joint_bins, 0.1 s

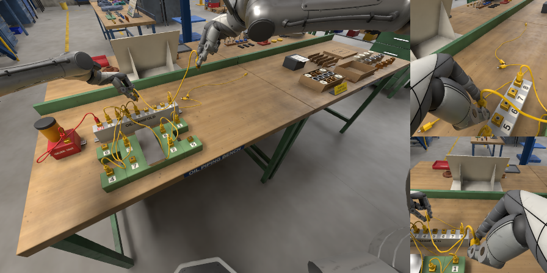R joints 104 68 -85 117 81 -45 88, 657 -72 338, -4 51 -86, 100 8 0, 2, tips 16 38 134, 17 62 136, 7 49 68, -11 47 60. L joints 82 57 -80 76 115 -39 19, 796 202 147, -15 -49 -86, -96 29 0, 0, tips 17 -39 135, 19 -63 137, 7 -49 68, -11 -46 60. Torso joints 687. Base. Head -9 46. Camera 136 -12 536, 68 -11 -72, -15 -99 0

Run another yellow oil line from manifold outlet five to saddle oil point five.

128 128 128 128 128 128 128 0 128 128 128 128 128 128 128 128 128 128 128 128 128 128 128 128 128 128 128 0 128 128 128 128 128 128 128 128 128 128 128 128 128 128 128 128 128 128
